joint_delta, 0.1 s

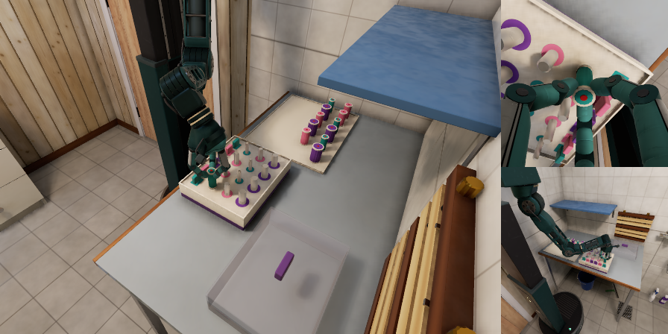R joints 55 20 90 34 -86 127, 392 -328 948, 3 0 -100, -100 -6 -3, 16, tips 0 -17 151, 14 8 150, -14 8 151. Torso joints 794. Base. Camera 776 -705 1468, -41 60 -68, 81 59 4

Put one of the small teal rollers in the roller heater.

R500501499500499500501t500499500i501500500m499500500 B500500500
